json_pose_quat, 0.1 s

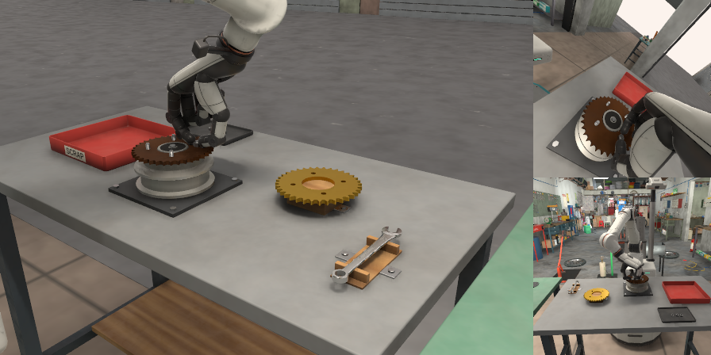R 600 -18 81, -1 0 -100, -5 100 0, 4, tips 24 48 154, 26 84 157, 9 62 96, -14 59 85, -31 57 78. Base. Camera 18 -751 409, 66 64 -39, 69 -73 -1
{"arm": {"position": [0.600, -0.018, 0.081], "rotation": [0.005, 0.027, -1.000, 0.000], "gripper": 0.004, "thumb": [0.024, 0.048, 0.154], "index": [0.026, 0.084, 0.157], "middle": [0.009, 0.062, 0.096], "ring": [-0.014, 0.059, 0.085], "little": [-0.031, 0.057, 0.078]}, "base": [0.000, 0.000, 0.000]}

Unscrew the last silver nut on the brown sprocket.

{"arm": {"position": [0.600, -0.019, 0.081], "rotation": [0.001, -0.121, -0.993, -0.002], "gripper": 0.007, "thumb": [0.024, 0.046, 0.154], "index": [0.025, 0.088, 0.157], "middle": [0.009, 0.061, 0.103], "ring": [-0.014, 0.057, 0.091], "little": [-0.030, 0.055, 0.082]}}
